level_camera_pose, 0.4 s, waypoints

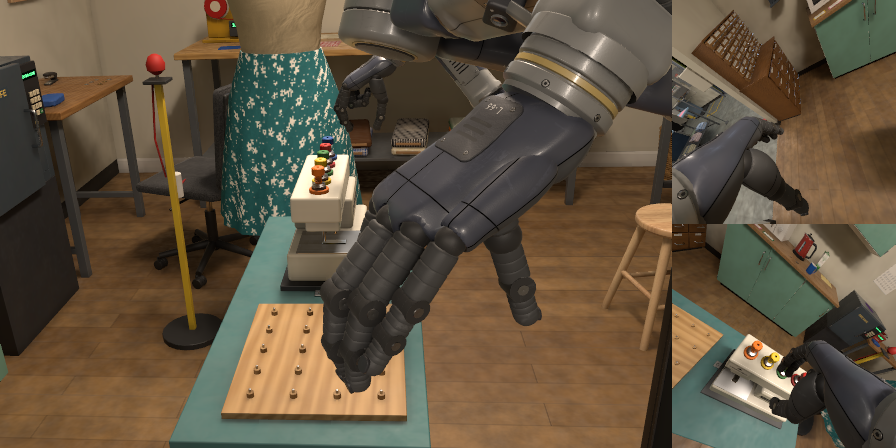R 41 339 1307, 0 100 0, -99 0 12, 39, tips 14 20 124, 24 73 126, 6 74 125, -9 40 66, -21 39 59. L 52 210 337, 0 100 0, 95 0 31, 96, tips 15 12 123, 21 -106 124, 4 -106 125, -13 -107 122, -28 -104 102. Base. Camera 661, -2 39 92, 100 4 0
R510585577500600500401500512039t500500500i500500500m500500500r500500500l500500500 L513553334500600500595500531096t500500500i500500500m500500500r500500500l500500500 B500500500

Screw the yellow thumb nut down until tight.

R513584577500600500400500508039
